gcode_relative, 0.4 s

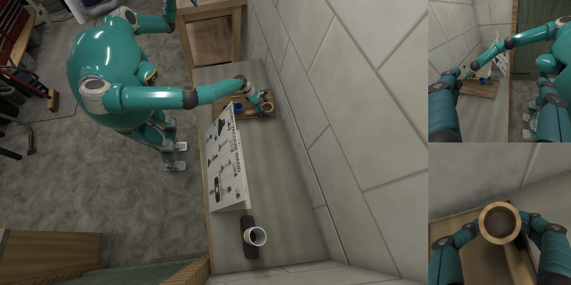R 732 -69 811, 65 -14 -75, -22 -97 -1, 61, tips 0 -39 145, 12 38 147, -12 42 147. L 319 247 1196, 23 -92 -32, -97 -21 -11, 126, tips 0 75 145, 12 -74 147, -12 -74 147. Base. Camera 507 -706 1697, -7 44 -89, 100 -1 -8

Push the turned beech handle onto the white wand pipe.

T1 G91 G1 X-2.1 Y-5.4 Z62.3 A-0.6 B-0.3 C-0.1 S45.5
T1 M100 (middle) 0.0 1.1 0.8
